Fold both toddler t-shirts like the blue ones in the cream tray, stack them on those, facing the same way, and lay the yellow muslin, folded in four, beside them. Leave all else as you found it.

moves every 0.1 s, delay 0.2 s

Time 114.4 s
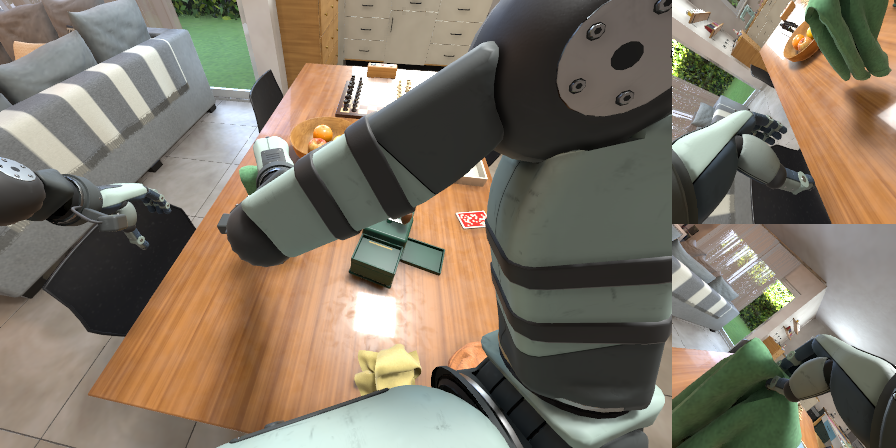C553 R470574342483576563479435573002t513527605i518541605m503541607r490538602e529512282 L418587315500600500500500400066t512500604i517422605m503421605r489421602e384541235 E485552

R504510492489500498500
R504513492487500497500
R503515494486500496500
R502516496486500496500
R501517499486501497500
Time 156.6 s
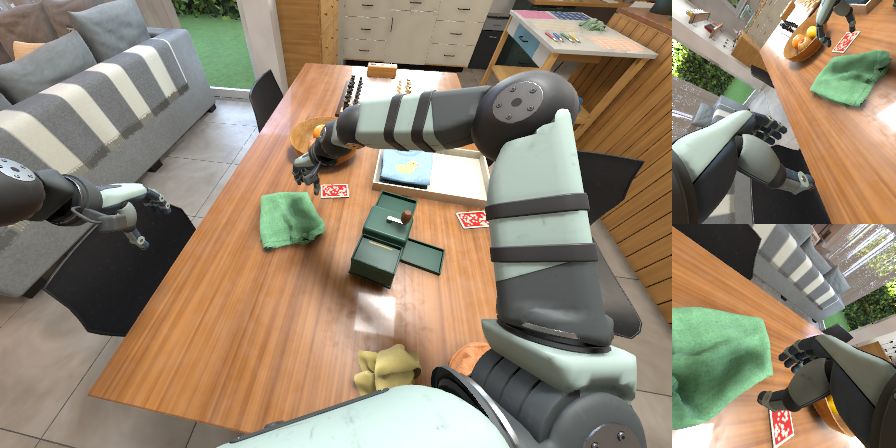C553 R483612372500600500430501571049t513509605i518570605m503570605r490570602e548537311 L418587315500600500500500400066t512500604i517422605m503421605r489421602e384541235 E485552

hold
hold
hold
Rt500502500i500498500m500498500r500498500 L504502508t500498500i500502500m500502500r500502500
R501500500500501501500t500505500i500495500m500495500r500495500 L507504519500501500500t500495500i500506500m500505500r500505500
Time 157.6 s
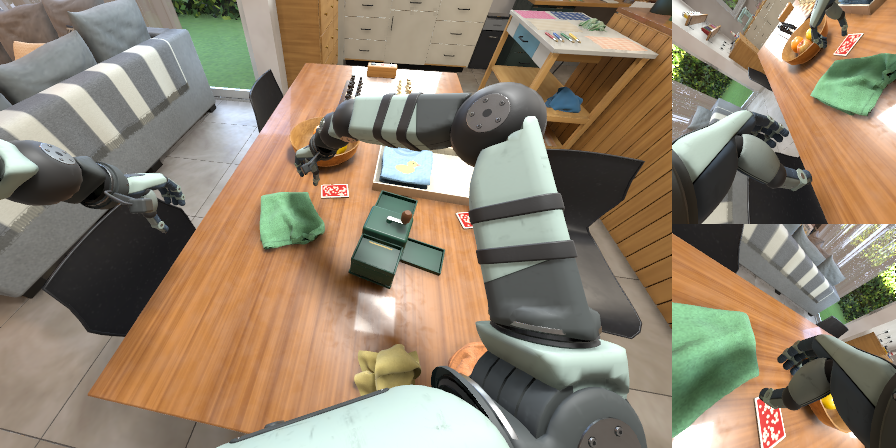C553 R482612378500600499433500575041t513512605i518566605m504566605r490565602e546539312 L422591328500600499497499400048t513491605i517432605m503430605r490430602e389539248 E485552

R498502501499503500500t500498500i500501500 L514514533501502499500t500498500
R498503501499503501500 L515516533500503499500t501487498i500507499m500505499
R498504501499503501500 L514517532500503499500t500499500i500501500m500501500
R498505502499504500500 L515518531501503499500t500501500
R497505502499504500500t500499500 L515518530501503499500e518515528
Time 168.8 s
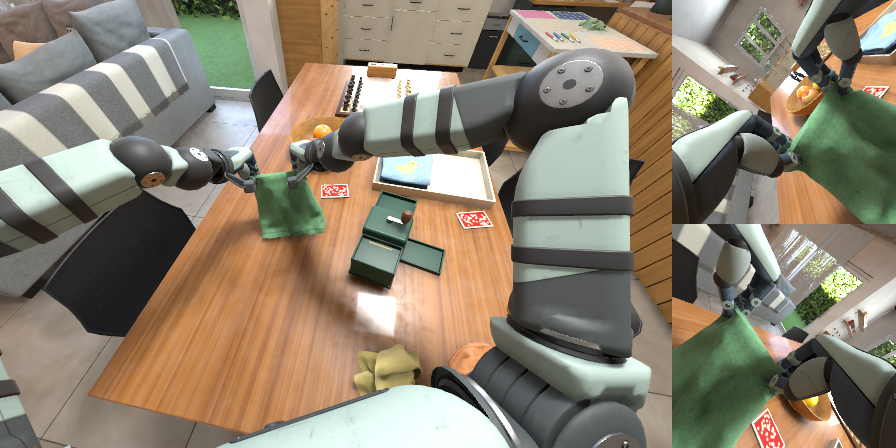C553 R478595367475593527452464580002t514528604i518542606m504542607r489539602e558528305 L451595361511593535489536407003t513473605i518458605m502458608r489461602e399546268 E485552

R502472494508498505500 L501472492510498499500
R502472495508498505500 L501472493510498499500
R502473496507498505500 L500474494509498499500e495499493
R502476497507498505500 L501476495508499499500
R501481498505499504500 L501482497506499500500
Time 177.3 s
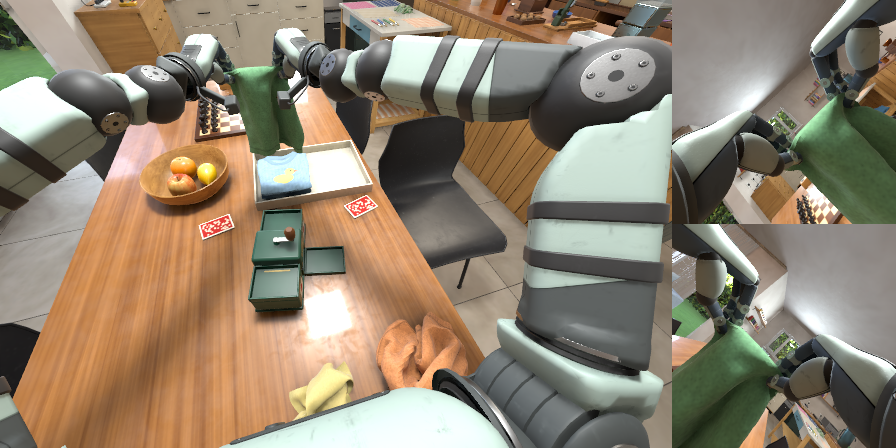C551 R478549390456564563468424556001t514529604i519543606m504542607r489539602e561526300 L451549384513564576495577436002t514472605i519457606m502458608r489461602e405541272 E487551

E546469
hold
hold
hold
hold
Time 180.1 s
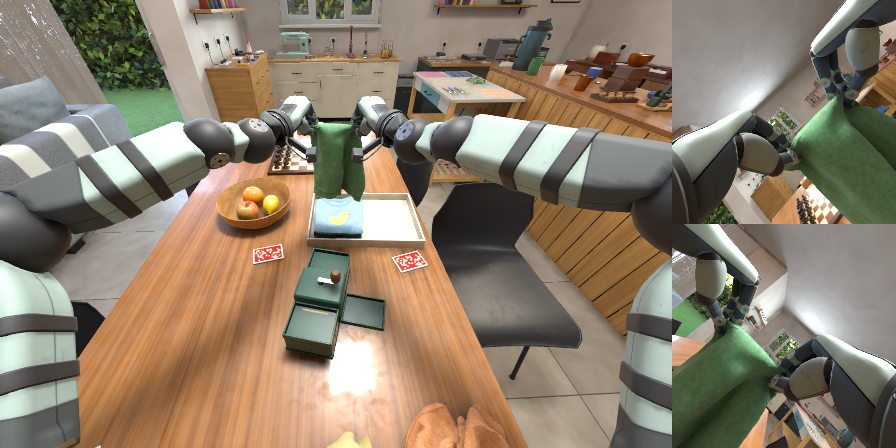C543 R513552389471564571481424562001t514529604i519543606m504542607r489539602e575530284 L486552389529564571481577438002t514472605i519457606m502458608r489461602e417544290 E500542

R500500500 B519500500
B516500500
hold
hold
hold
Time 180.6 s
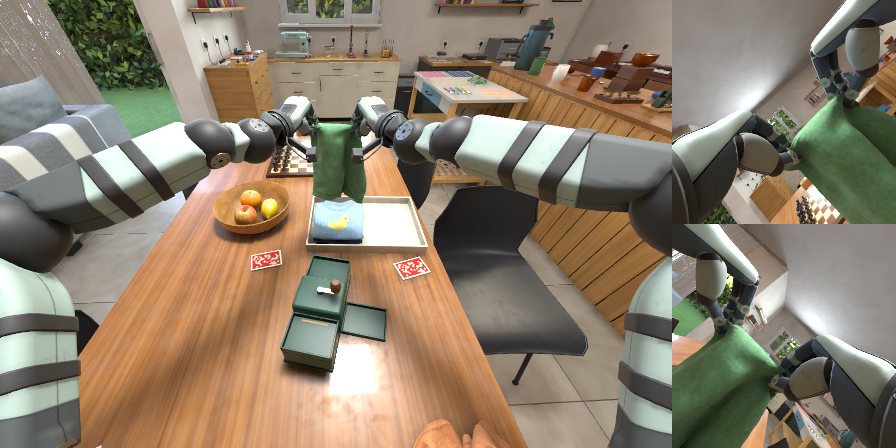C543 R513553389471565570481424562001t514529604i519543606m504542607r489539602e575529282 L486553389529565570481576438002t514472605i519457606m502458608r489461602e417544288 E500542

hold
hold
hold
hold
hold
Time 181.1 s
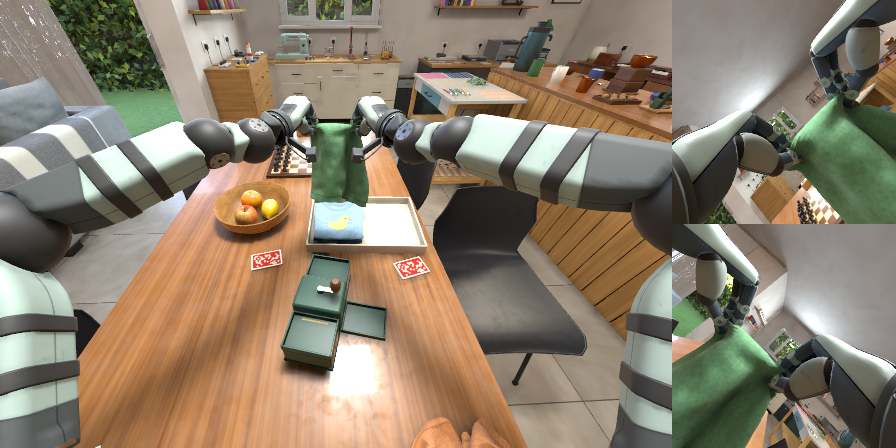C543 R513552390471565571481424562001t514529604i519543606m504542607r489539602e575530284 L486552390529564571481576438002t514472605i519457606m502458608r489461602e417544290 E500542

hold
hold
hold
hold
hold
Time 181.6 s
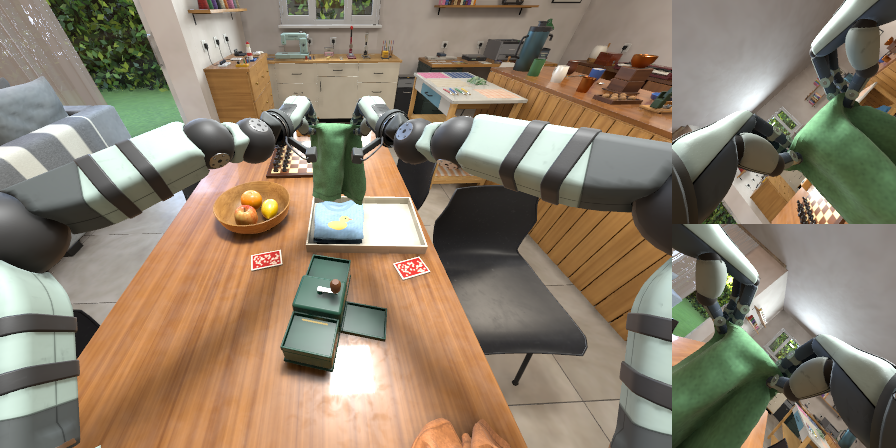C543 R513552389471564571481424562001t514529604i519543606m504542607r489539602e575530284 L486552389529564571481577438002t514472605i519457606m502458608r489461602e417544290 E500542

hold
hold
hold
hold
R500500507501501500500 L500500507501499500500
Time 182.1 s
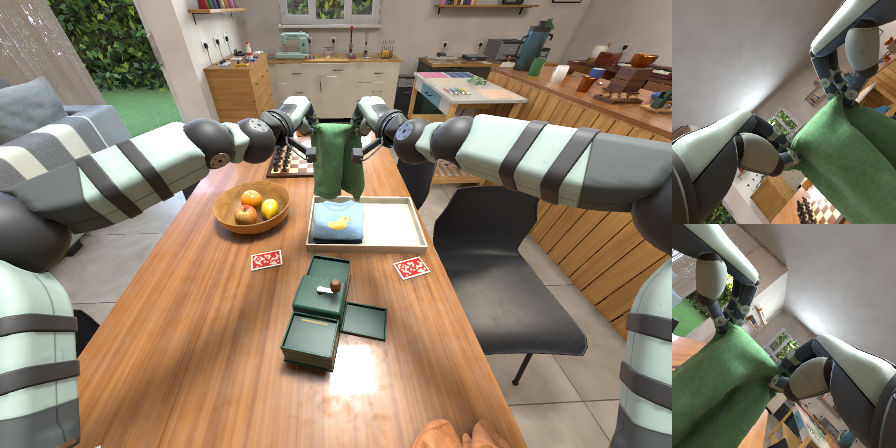C543 R513552389471564571481424562001t514529604i519543606m504542607r489539602e575530284 L486552389529564571481577438002t514472605i519457606m502458608r489461602e417544290 E500542

R501500515502501501500 L501500515502499500500
R501503524503501501500 L501503524503499499500
R501505529504502501500 L501505528504498499500
R500506529504502501500 L501506529504498499500
R500507527504502501500 L501507527504498499500
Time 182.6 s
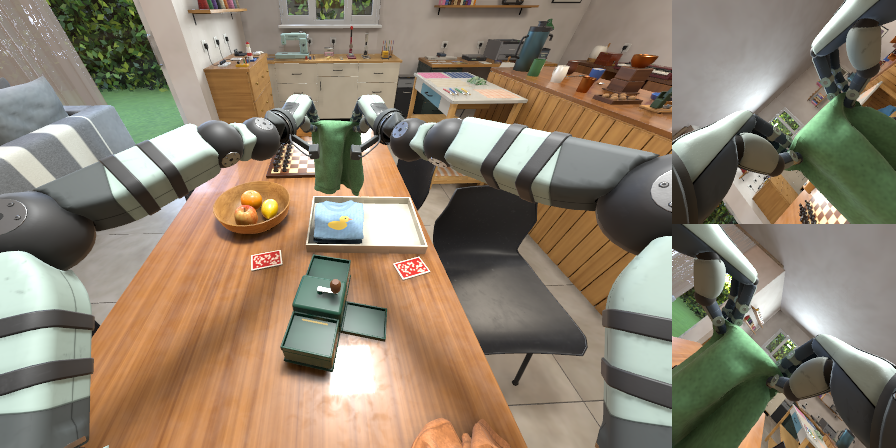C543 R514553399472561574483421559001t514529604i519543606m504542607r489539602e570534289 L486553399528561574483579441002t514472605i519457606m502458608r489461602e423547294 E500542

R500508524504502501500 L501509524504497499500m503515490
R500510522504502501500 L501510521504497500500
R500511520503502500500 L501511520503498500500
R500512518503503500500 L500512518503498500500
R500514516 L500515516502498500500
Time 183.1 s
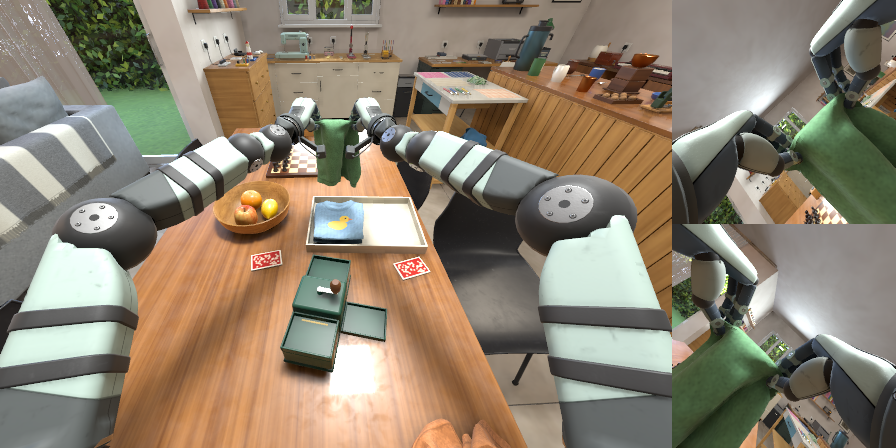C543 R514558413474557578486418555001t514529604i519543606m504542607r489539602e561545298 L487558413525556579486582445002t514472605i519457606m502458607r489461602e434554300 E500542

R500518515502502501500 L500518514502498500500
R500522513502502500500 L501522513502498500500
R500525511502502500500 L501525512502498500500
R500526509502502500500 L500526509502498500500
R500524507 L500524506
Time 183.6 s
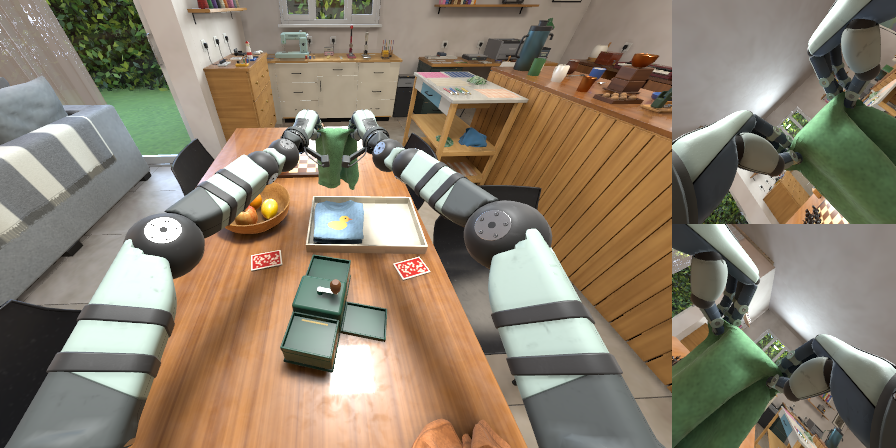C543 R514569422477554581488416553001t514529604i519543606m504542607r489539602e553559303 L487569422522554581488584447002t514472605i519457606m502458607r489461602e445565304 E500542

R500519503501501500500 L499519503501499500500
R500513500 L500513500
R501506498501501500500 L500507498501499500500
R500502497
L499499496
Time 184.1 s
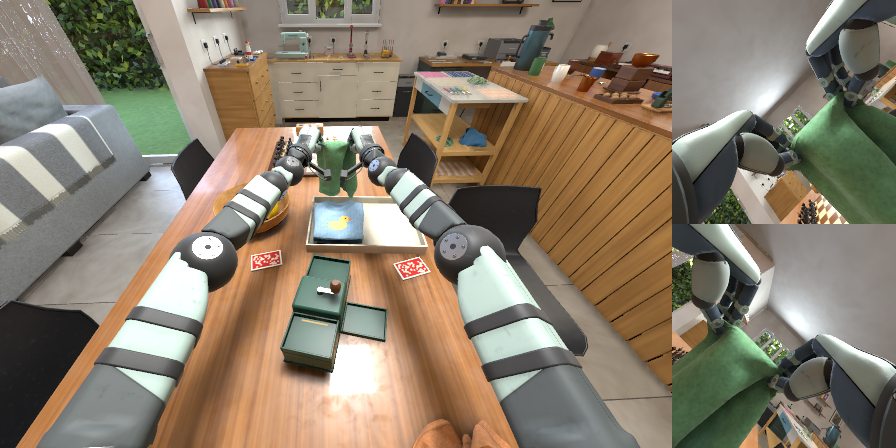C543 R514579425478553582488415552001t514529604i519543606m504542607r489539602e548569305 L487579425521553582489585448002t514472605i519457606m502458607r489461602e452574305 E500542

hold
hold
hold
hold
R501498495
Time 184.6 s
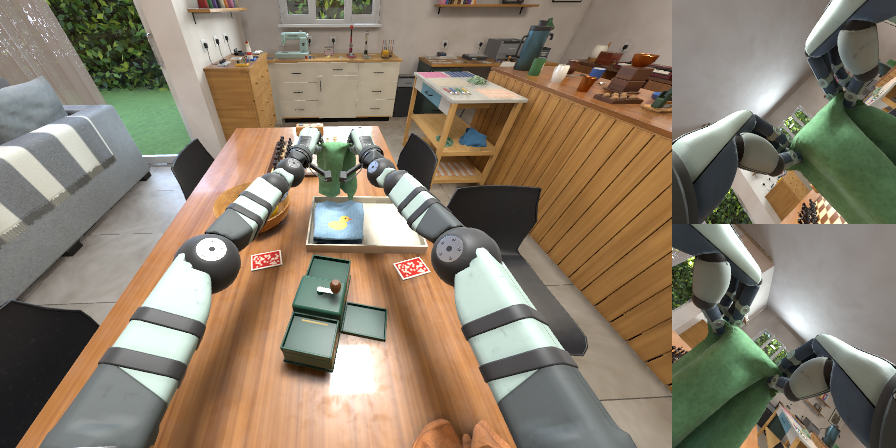C543 R514579425479553582488415551001t514529604i519543606m504542607r489539602e548570305 L487579425521553582489585448002t514472605i519457606m502458607r489461602e452574305 E500542

hold
R502498495
hold
hold
R500499497
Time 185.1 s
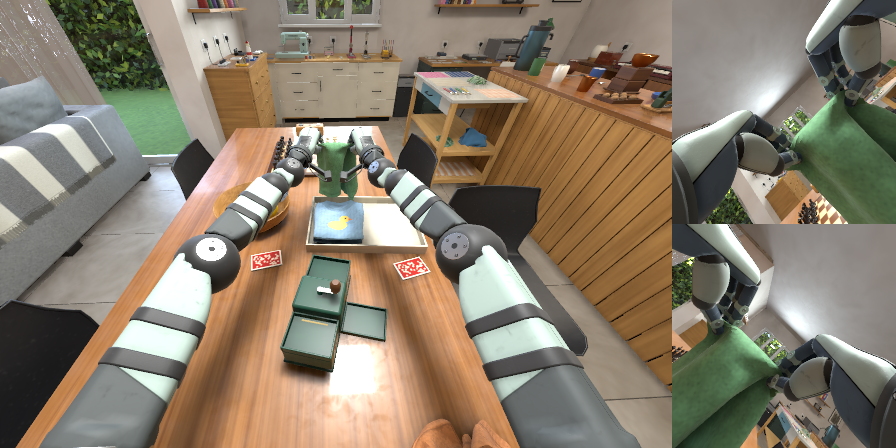C543 R514578424479553582489415551001t514529604i519543606m504542607r489539602e549568305 L487579425521553582489585448002t514472605i519457606m502458607r489461602e452574305 E500542

hold
hold
hold
hold
hold
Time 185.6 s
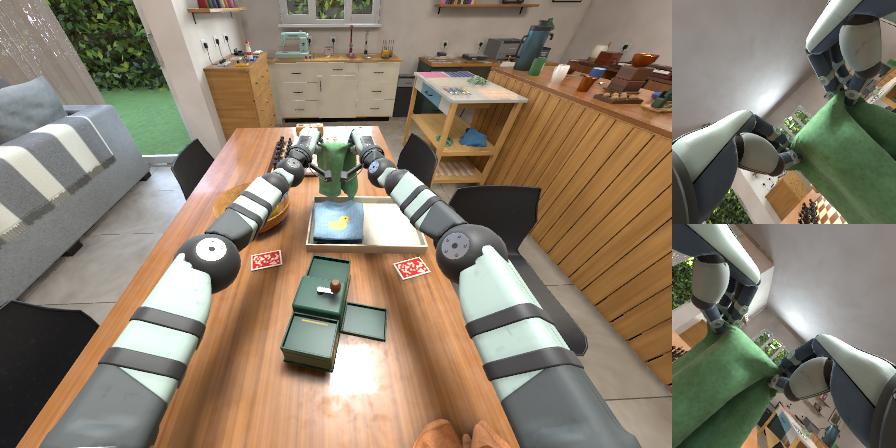C543 R514579424479553582489415551001t514529604i519543606m504542607r489539602e549568305 L487579425521553582489585448002t514472605i519456606m502458607r489461602e452574305 E500542

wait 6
R500503496499500501500 L499503496500500499500
R500508496 L499508495499501499500
R500512496499499501500 L499512494
R499515496499499500500 L499515494498501500500
R499516495498499500500 L499515493498501500500
R500516493498500500500 L499514491498501500500
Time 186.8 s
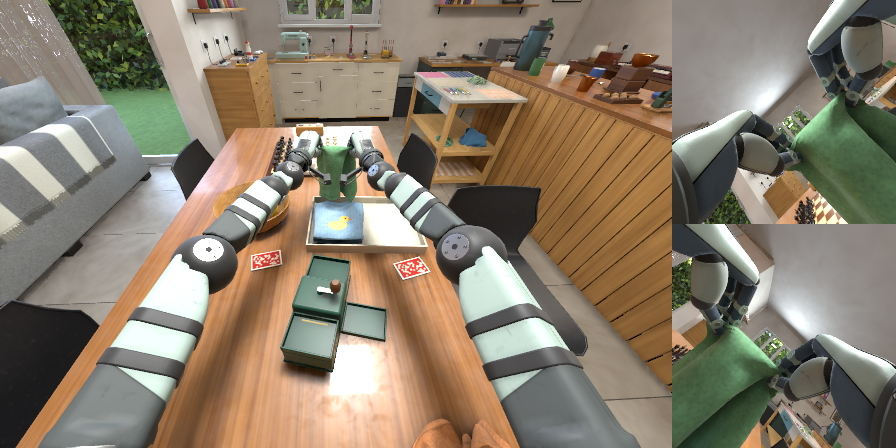C543 R514583424477554581489416553001t514529604i519543606m504542607r489539602e549570305 L487583424522554582489584447002t514472605i519456606m502458607r489461602e449575305 E500542

R501514490497500499500 L500513489497501500500
R501513488496499499500 L500513488496501501500e487502500
R501512486496499499500 L500513487496501501500
R501512486496499499500 L500514487496501501500
R500513487495499499500e511499499 L500513488496501501500
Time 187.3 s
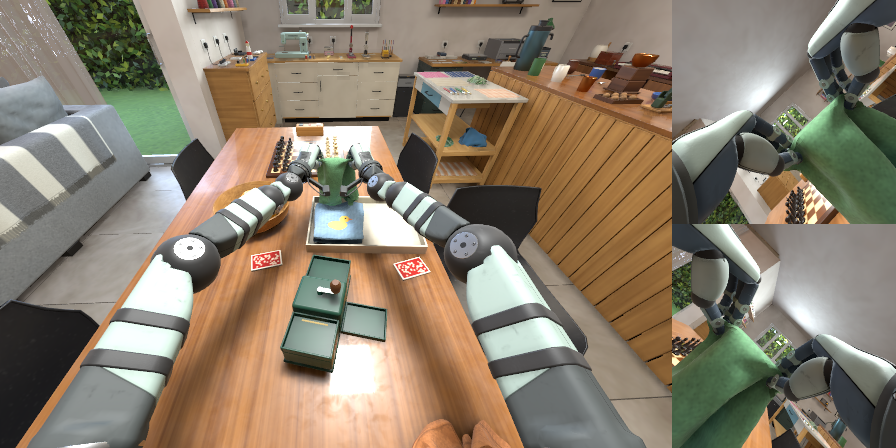C543 R513592421477559578487419557001t514529604i519543606m504542607r489539602e554567305 L487591420523559578488581443002t514472605i519456606m502458607r489461602e440574305 E500542

R500512488495499499500e509501500 L500512488495501501500
R501513488495499499500e507499499 L500513488495501501500
R500512488496499499500e503497499 L500512487496500501500
R500512487496500499500e505498499 L499512487496500501500
R500511487496500499500e505498499 L500511487495501501500
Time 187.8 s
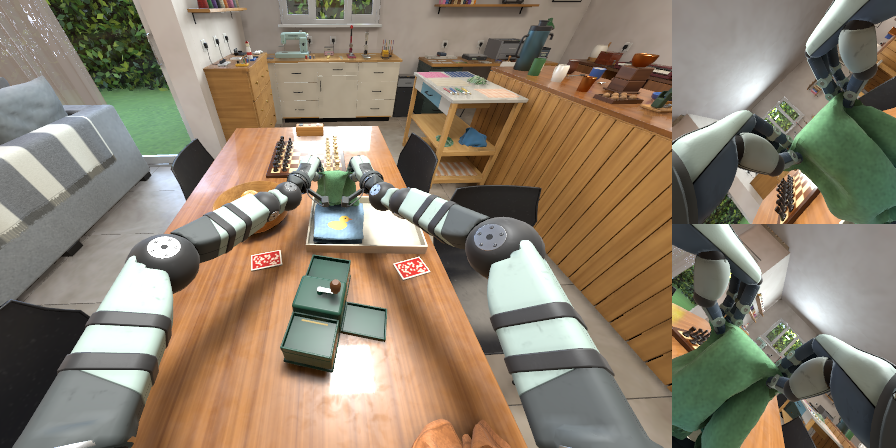C543 R514600414477566571485425564001t514529604i519543606m504542607r489539602e560563304 L487600414523566572485575436002t514472605i519457606m502458607r489461602e434573304 E500542

R501510488496499499500 L500510488495501501500
R501509489496499499500 L501509489496501501500
R500507491497500499500 L500507491497500501500
R499505493498500499500 L500505493498500501500
R500502496
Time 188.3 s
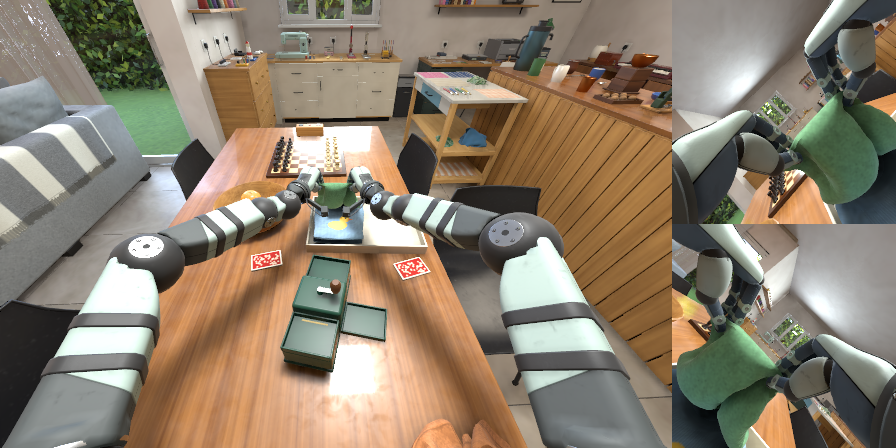C543 R514605409478571567483430569001t514528604i519543606m504542607r489539602e563561303 L487605409522571567483570431002t514472605i519457606m502458607r489461602e430572303 E500542

R501500498499500500500 L500500498
hold
hold
hold
R500499498
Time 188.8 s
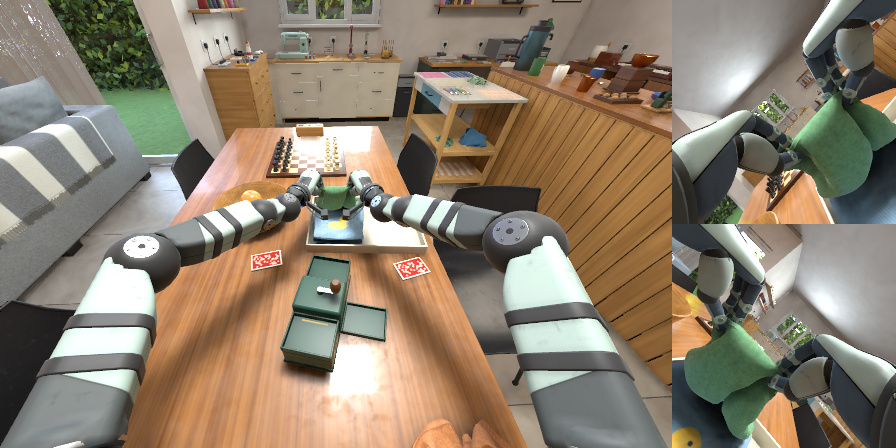C543 R514606408478572566483431570001t514528604i519543606m504542607r489539602e563561303 L487606408522572566483569430002t514472605i519457606m502459607r489461602e430571303 E500542

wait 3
R500501496499500500500 L500502496499500500500
R500504493498500500500 L500504493498500501500
R500507490497499499500 L500507489497500501500
R500509487496499499500 L500509487496500501500
R501510486495500499500 L500510487495501501500
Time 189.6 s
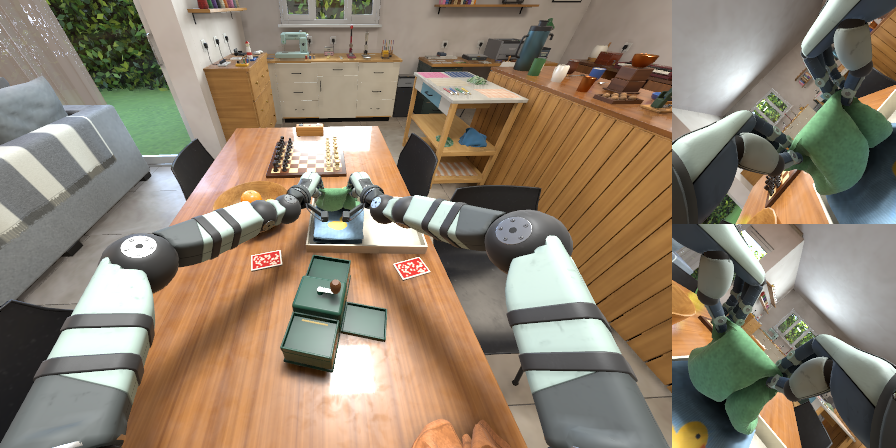C543 R513609405478575563481434572001t513528604i519543606m504542607r489539602e564560303 L487609405521575563482566427002t514472605i519457606m502459607r489461602e428571302 E500542

R501510487495500498500 L500509487495501501500
R500510487495499498500 L500510487495500502500
R500510486495499498500 L500510487495500502500
R500510486495499499500 L501510487494501501500
R501510487495500499500 L500510487494501501500
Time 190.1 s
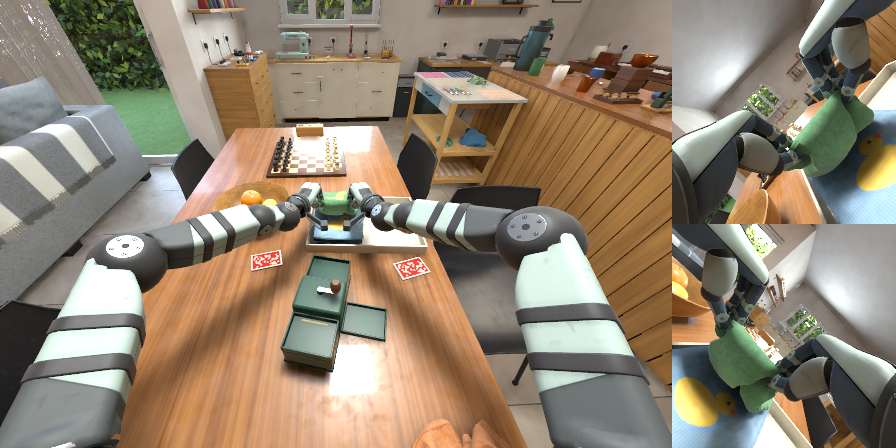C543 R513615399480580556479440578001t513528604i519542606m504542607r489539602e566557302 L487614399520580557480560422002t514472605i519457606m502459607r489461602e425570301 E500542

R501510487495500499500 L500510487495501502500e496505499
R500510487495499498500 L500511487495500502500e497505499
R499511487494499498500 L500511487495500501500
R500510487495499499500 L500509487495501501500
R500510487495499499500 L500510487495501502500
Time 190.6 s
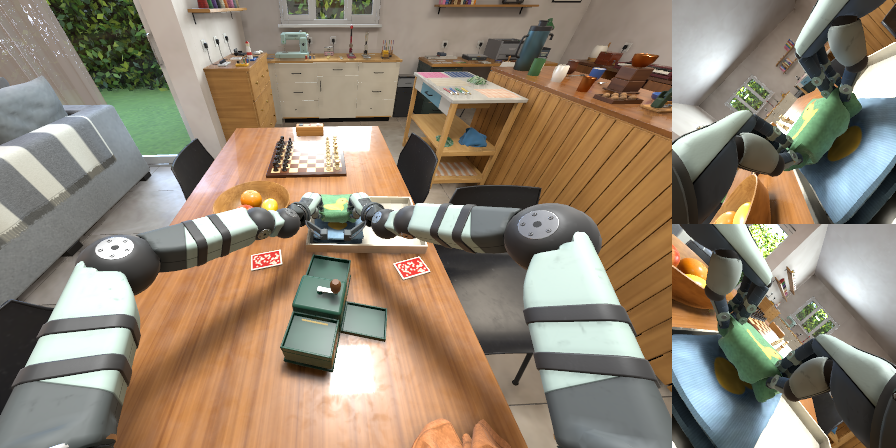C543 R514620392481586548477449583001t513528604i519542606m504541607r489539602e568556301 L487620392519586548478551417002t514472605i519457606m502459607r489461602e423570301 E500542

R501510487495500498500 L500510487495500502500
R500510488495500498500 L500510488495500501500
R500508489495499499500 L500509490495501501500
R500507491496499499500 L500507492496501501500
R501505494497500499500i496476486 L501505493497500501500
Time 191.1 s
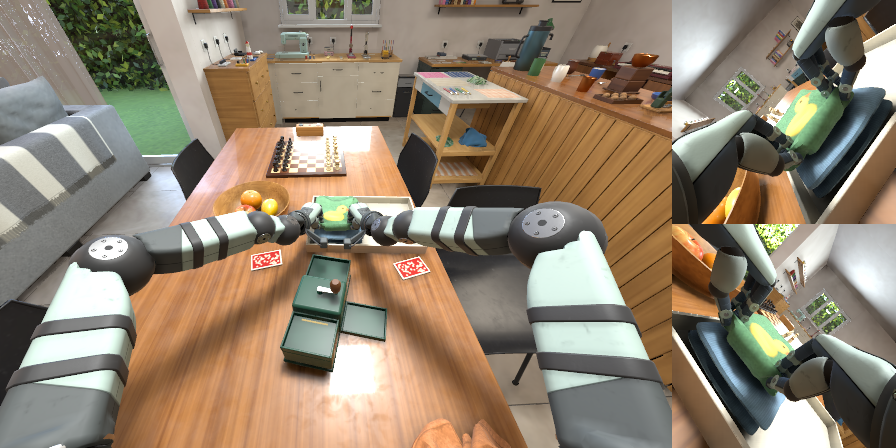C543 R514626386483590539475457587001t513528605i518542606m504541607r489539602e568555301 L487626386517590539475542413002t514472605i518457606m502459607r489461602e422570300 E500542

R500503496
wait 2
L500502498i496525486
hold
Rt504537480 Lt503462480m502514492
R500501498t502527488i498486493m500494495r499506501 L500501498t502472487i498515492m501505495r499494501
R501499497t500505498i500506500m499513501r499515501 L500500498t499494497i500495500m500490499r499486501
R501498497499500499500t499488500i500519500m500520499r499523501 L500499497499501501500t498511500i500481500m500480499r499477500
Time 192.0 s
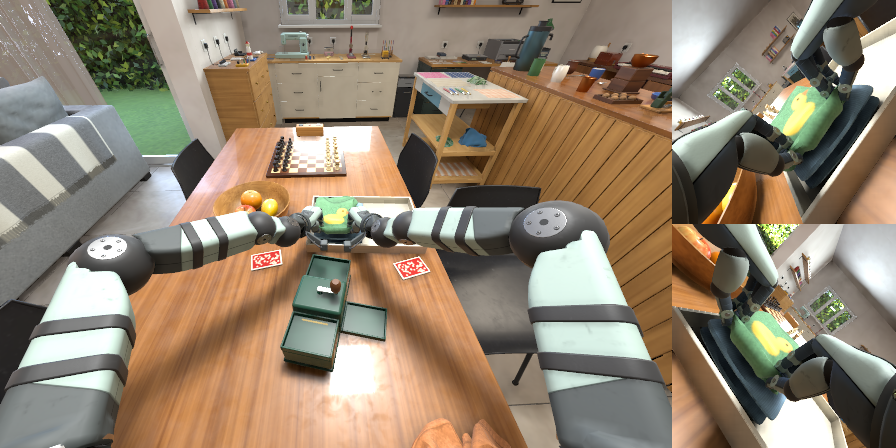C543 R513627385483591538475459588001t513528605i518542606m504541607r489539602e568554301 L487627385516591538476541412002t514473605i518457606m503459606r489461602e422569300 E500542

R501497498498500499500t499484500i499519500m501521499r500517500 L500497497498500501500t498515500i500481500m501477500r500482499
R500496498t499482500i499520498m501516498r501509499 L500495498t498517500i499480498m502482499r501490499
R500495498t500492500i499510499m500507499r501506499 L500495498499500500500t500508500i499490499m501493500r501493499
R501495498499500500500t500498500i500503500m500502500 L500495498t500502500i500497500r501496500
R501495499t500501500m500499500 L500495498499500501500i500502500
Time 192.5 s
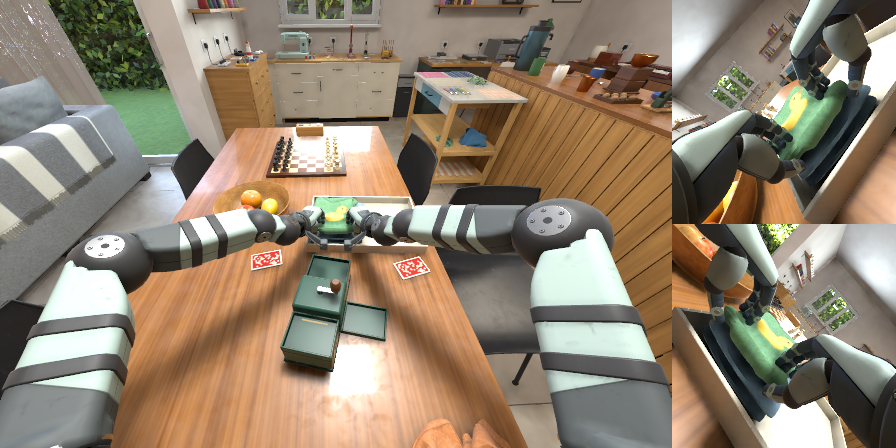C543 R514626384484592536474461588040t512513604i517566605m503565605r489561602e568553300 L487626384516592536475539411040t512486604i517434605m504434605r489439602e422568300 E500542

R501496499499500500500r500502500 L500496498
R500496498t500501500i500499500 L500496498
R500497498
hold
R501499499500500499500
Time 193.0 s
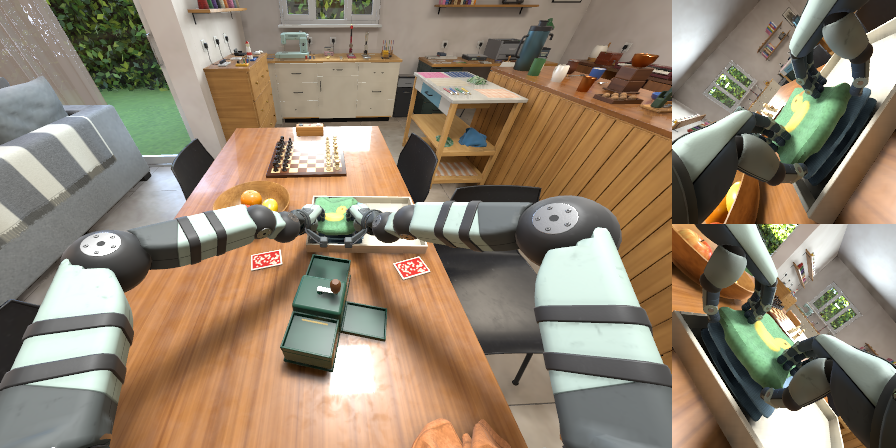C543 R514624383484593535474462589038t512514604i517565605m503564605r489565602e568551299 L487624383515593535475537411038t512486605i517436605m504435606r490436602e422567300 E500542

hold
R500499499500500500500
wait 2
R500499500
R499500501
hold
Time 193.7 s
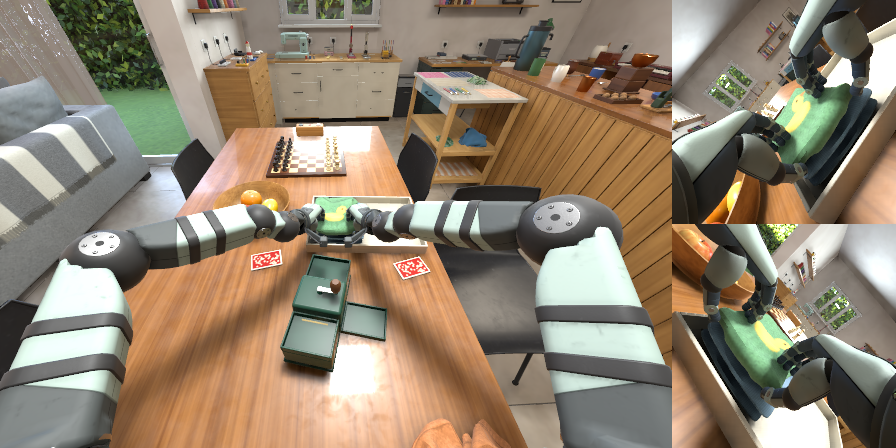C543 R514624383485593534474463589038t512514604i517564605m503564605r489565602e568551299 L487624383515593535475537411038t512486605i517436605m504435606r490436602e422567300 E500542

hold
hold
R501491498499500500500 L500491498498501500500
R502482497498500499500 L499482498497501500500
R503473496497500498500 L498473497497500501500
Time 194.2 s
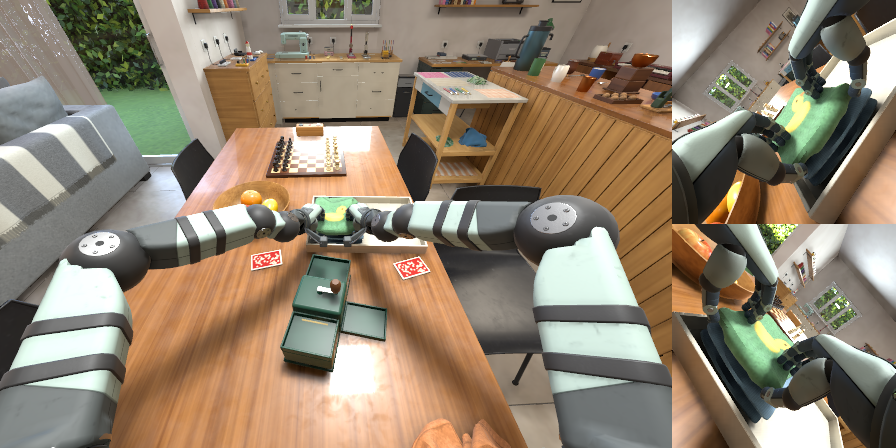C543 R514623384484593534474463589038t512514604i517564605m503564605r489565602e568551299 L487623383515593533474536411038t512486605i517436605m504435606r490436602e422566300 E500542

R504470494496500499500e503484492 L497470495496500502500
R506470492495500499500e505485492 L495470494495500501500
R508474491495500498500 L494474493495500501500e499488496
R509477490496500498500 L491477491496500501500
R512478488497500498500 L488478489497500502500
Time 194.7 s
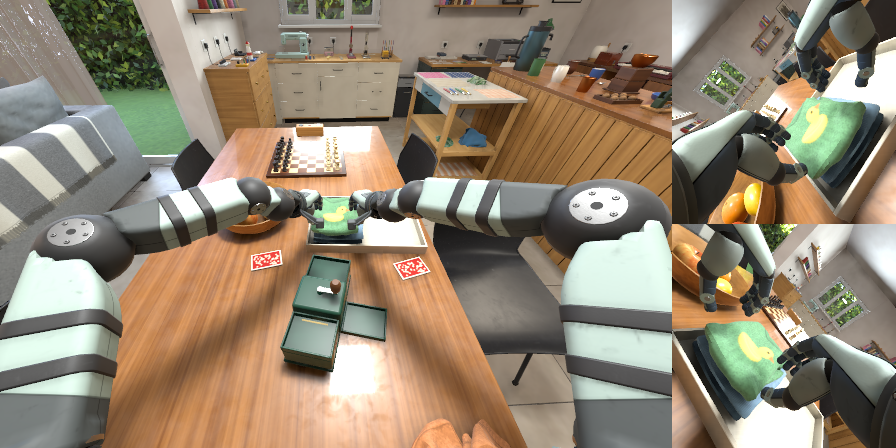C543 R517608380487596526473471592038t512514604i517564605m503564605r489565602e570542294 L484608380513596526473528408038t512486605i517436605m504435606r490436602e421557298 E500542

R515478486497500498500 L485478486497499502500
R518479484497501498500 L483479484497499502500
R521481482497501498500 L480480482497500502500
R523483481497500498500 L477483481497500502500
R526484479497500498500 L474485479497500502500
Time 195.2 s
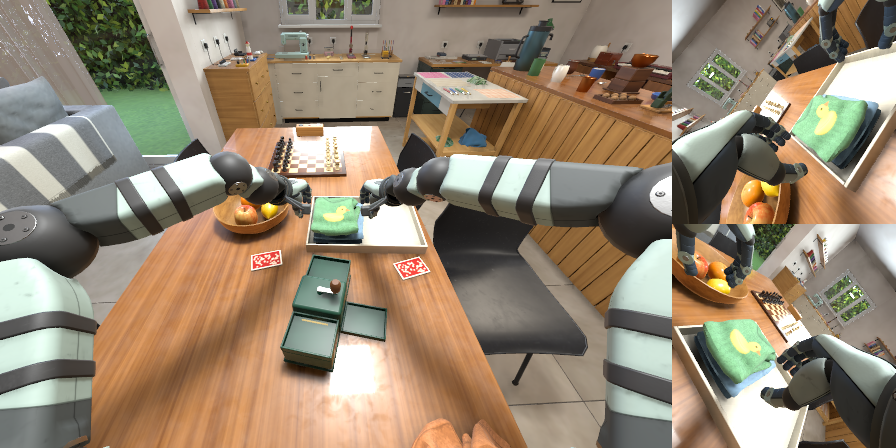C543 R525598373490597521473477594038t512514604i517564605m503564605r489565602e576533286 L476598374510597521473523407038t512486605i517436605m504435606r490436602e415550292 E500542

R527486478498500498500 L472486477497500503500
R527489478498501497500 L472489477498499503500e479497484
R525492479 L475492478499499502500e480501485
R521494483499500498500 L479495483499500502500
R516497487 L485496487
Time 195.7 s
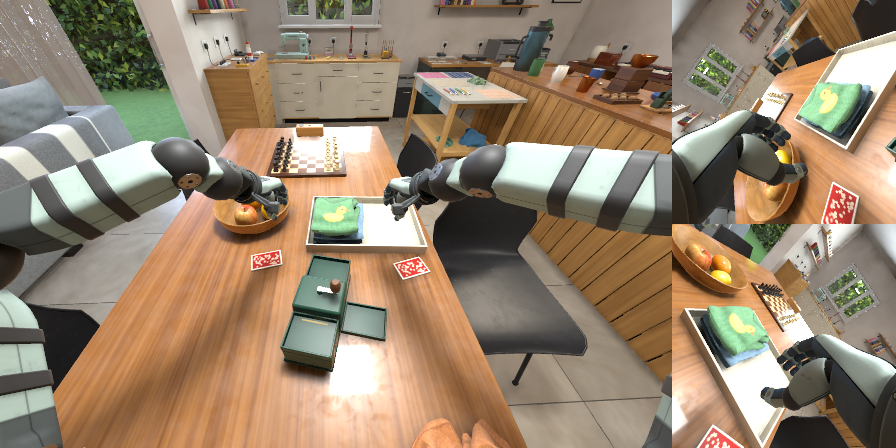C543 R539592362494598518473481594038t512514604i517564605m503564605r489565602e587528275 L462592362506598517473518405038t512486605i517436605m504435606r490436602e404547283 E500542

R508498493 L492498493
R503500497
L500500499
hold
hold
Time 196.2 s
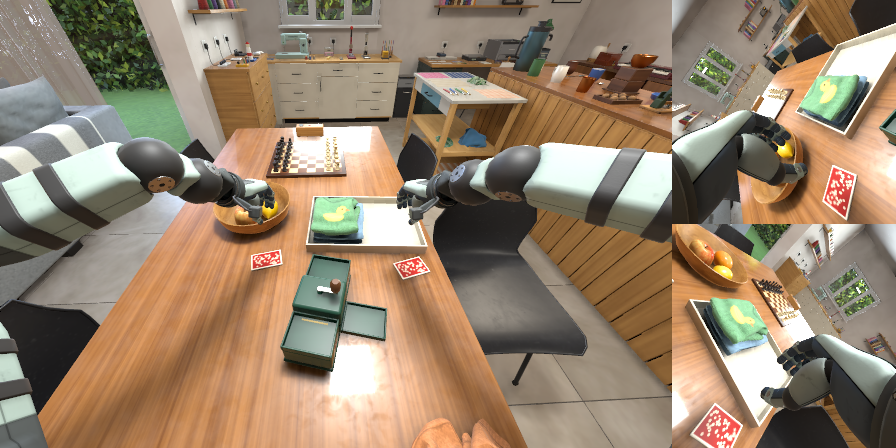C543 R543591359495598517472482595038t512514604i517564605m503564605r489565602e591528272 L458591359505598517472517405038t512486605i517436605m504435606r490436602e401547280 E500542

B495500500
B487500500
B477499500
B467498500
B458498500
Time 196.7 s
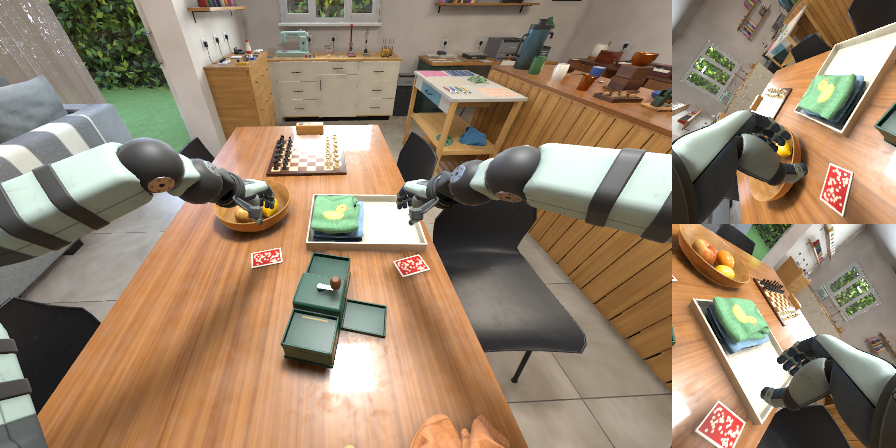C543 R543592358495598517472483595038t512514604i517564605m503564605r489565602e591528272 L458592358505599516472517405038t512486605i517436605m504435606r490436602e401547280 E500542

B451498501
R500499499 B445498501
B440498501
B436498500
B432498500
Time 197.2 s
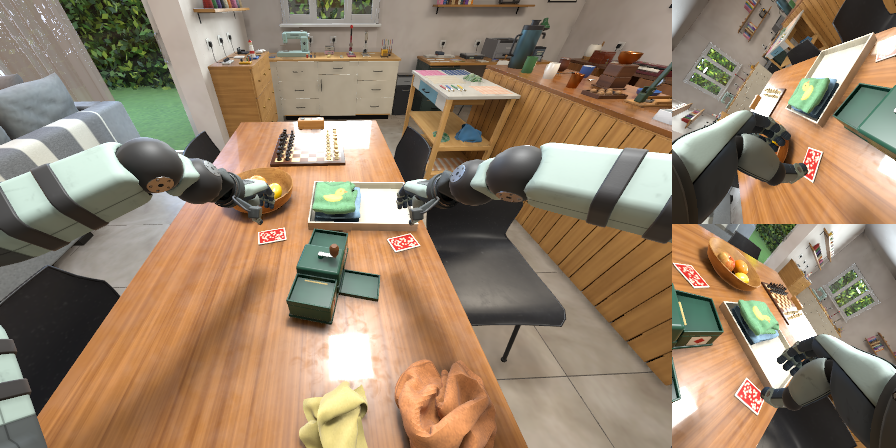C543 R543591359495598517472482595038t512514604i517564605m503564605r489565602e591528275 L458591359505599516472517405038t512486605i517436605m504435606r490436602e400547283 E500542

B430497500
B429497501
B431497501
B433498500
B437498500
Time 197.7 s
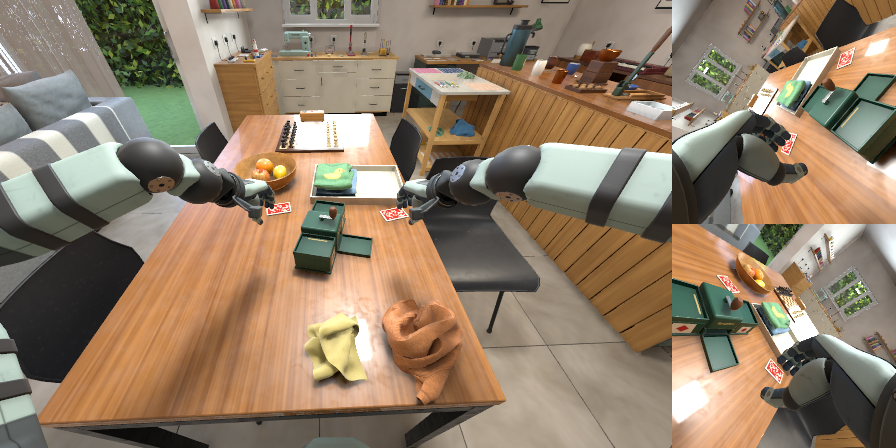C543 R543591359495598517472482594038t512514604i517564605m503564605r489565602e591528272 L458591359505598517472517405038t512486605i517436605m504435606r490436602e401547280 E500542

B442498500
B448498501
B455498501
B463498500
B472499500
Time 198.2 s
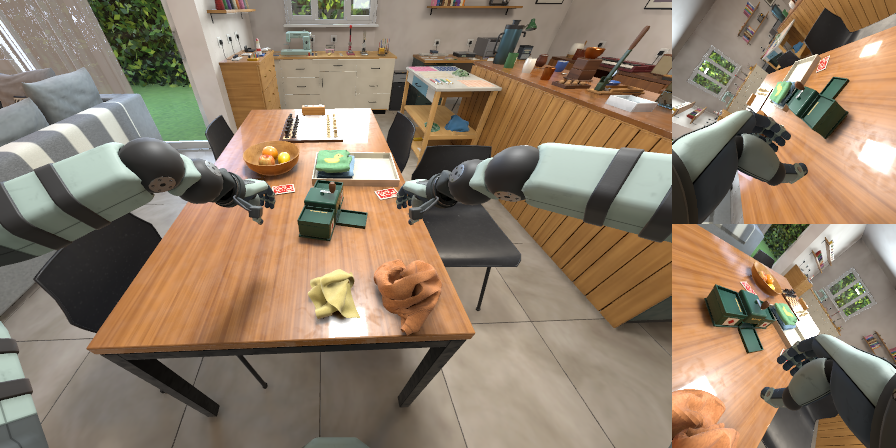C543 R543591360495598517472482594038t512514604i517564605m503564605r489565602e591528273 L458591360505598517472517405038t512486605i517436605m504435606r490436602e401547281 E500542

B482500500
B491500500
hold
hold
hold
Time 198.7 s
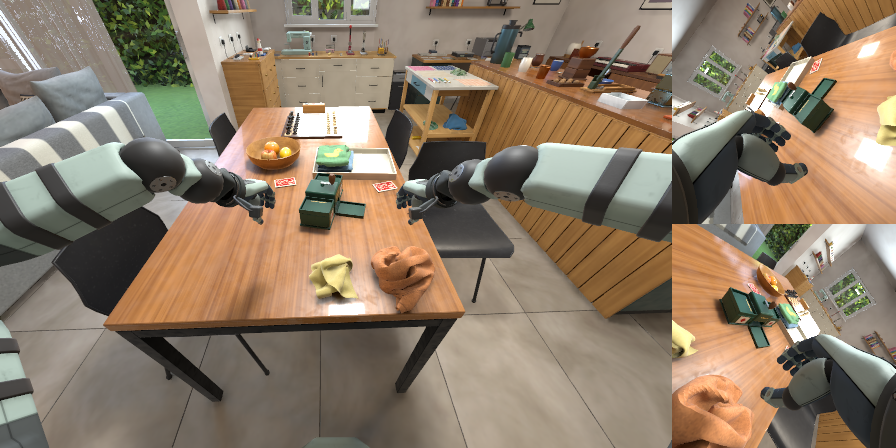C543 R543591360495598517472482595038t512514604i517564605m503564605r489565602e591528273 L458592360505599516472517405038t512486605i517436605m504435606r490436602e401547281 E500542

hold
hold
E491507
E473521
E459533
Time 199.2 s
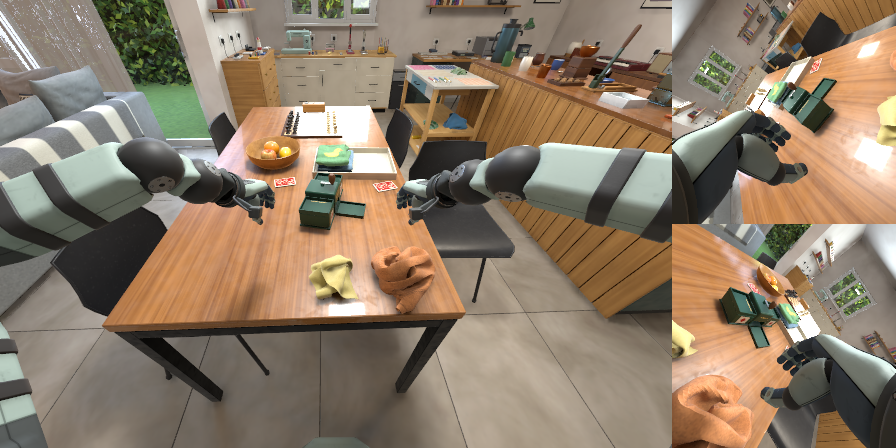C543 R542591359495598517472482594038t512514604i517564605m503564605r489565602e591528273 L457591359505598517473517405038t512486605i517436605m504435606r490436602e400547279 E500542

E460532
hold
hold
hold
hold
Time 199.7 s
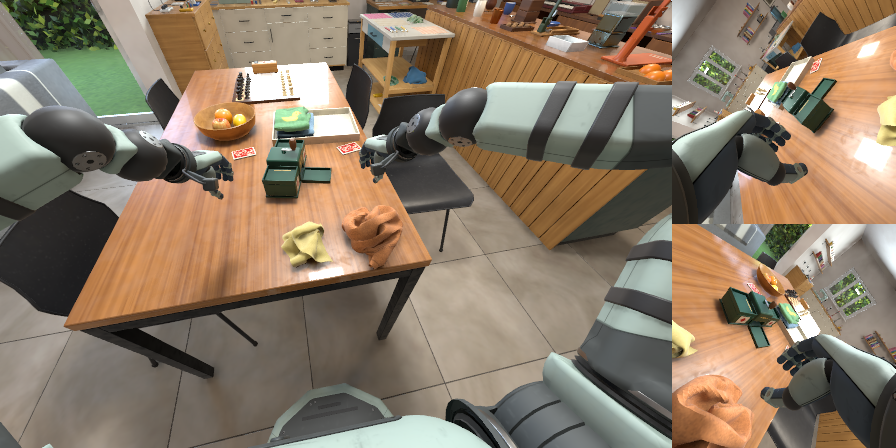C551 R520588366492598516457482589038t512514604i517564605m503564605r489565602e582525288 L436588352502598517489517402038t512486605i517436605m504435606r490436602e393544264 E490550

hold
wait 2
R500508502499501500500
R500517506498501499500
R500527511497502498500
R499532513496503498500
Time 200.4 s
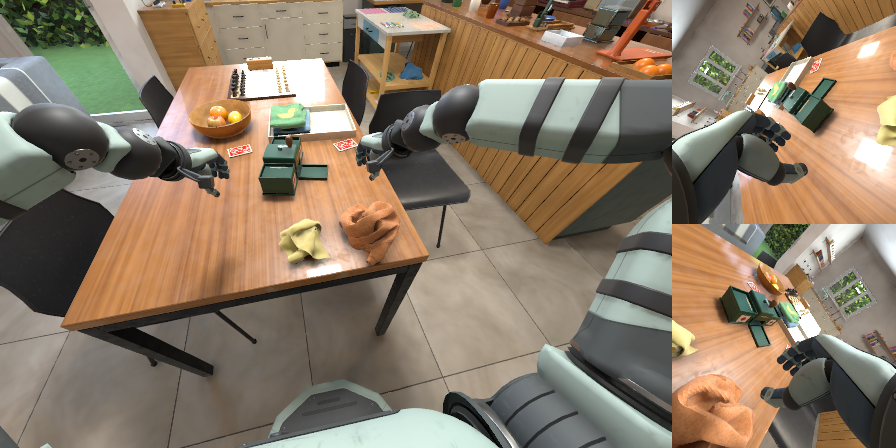C551 R520592367493599514457484589038t512514604i517564605m503564605r489565602e580526291 L436588351502598517489517402038t512486605i517436605m504435606r490436602e393544264 E490550

R499536514496503498500
R499536514496502498500
R500535514496502498500
R500535513495503498500
R499532512496503499500
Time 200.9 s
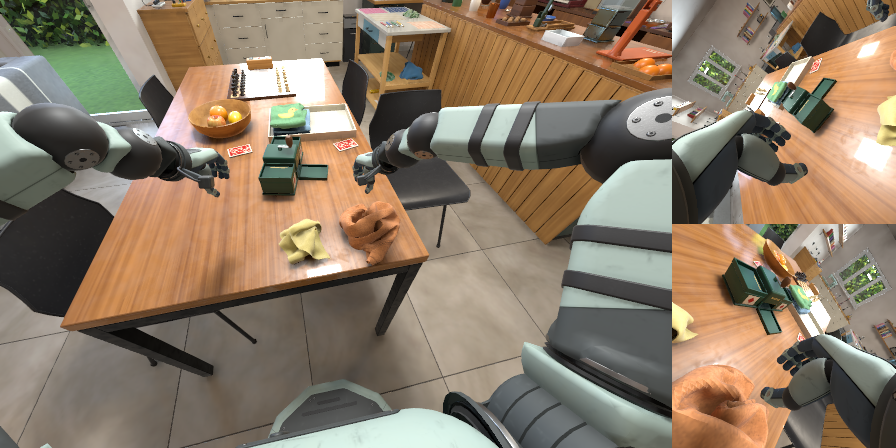C551 R519611375498600507461493592038t512514604i517564605m503564605r489565602e572534301 L436588351502598517489517402038t512486605i517436605m504435606r490436602e393544263 E490550

R499529511497502499500
R500522508498502499500
R500515505498501499500
R500507502
hold
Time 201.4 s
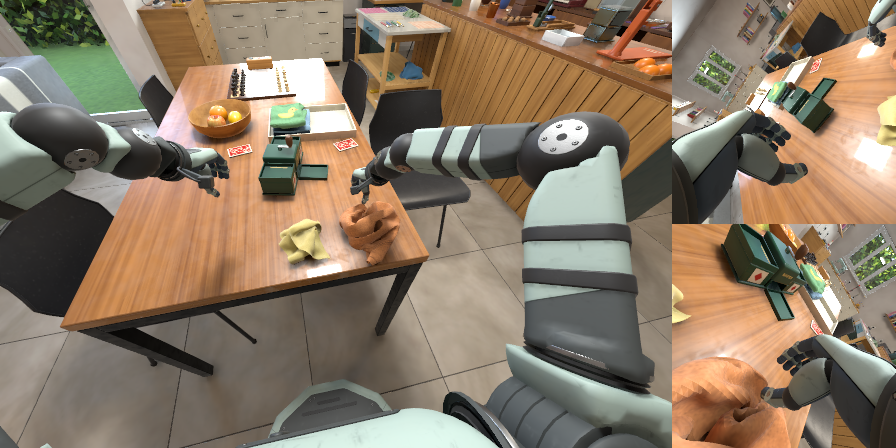C551 R519625380500600500464500593038t512514604i517564605m503564605r489565602e566542307 L436588351502599517489517402038t512486605i517436605m504435606r490436602e393544263 E490550

hold
hold
R501503499t500503500i500496500m500497500r500496500
R501506499t500504500i500497500m500499500
R502510499500501500500t501516497i500491498m500496499r500497500
R503512499t500501500i500499500m500498500
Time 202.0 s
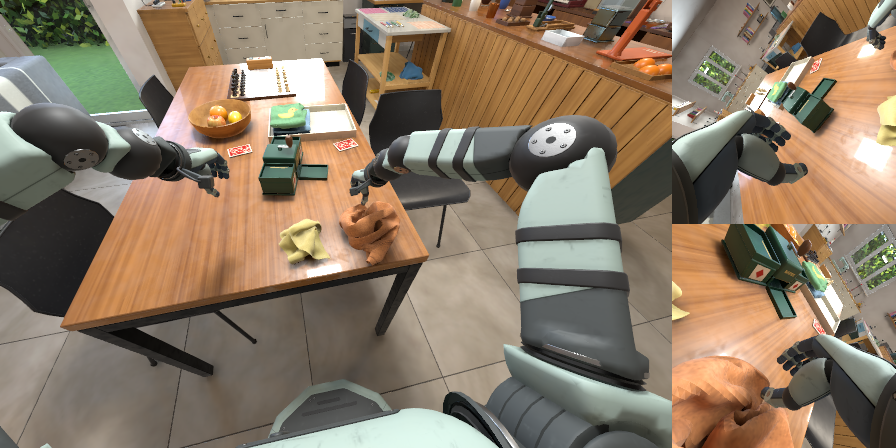C551 R519627380500600500464500593034t513516604i517562605m503563605r489562602e565543308 L436588351502598517489517402038t512486605i517436605m504435606r490436602e393544263 E490550

R503513498t501507499i500495499m500497500
R502513498t500494502i500503501m500500501
R502512498500500501500t500496501
R502510499
R502508499
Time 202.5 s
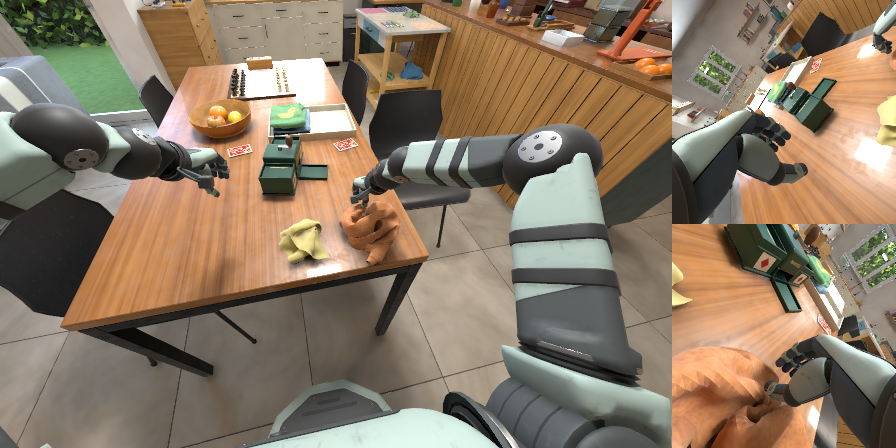C551 R520633380500600500465500594025t513521604i517559605m503560605r489561602e566547310 L436588351502598517489517402038t512486605i517436605m504435606r490436602e393544263 E490550

R501506499e501508503
hold
hold
hold
R500500499
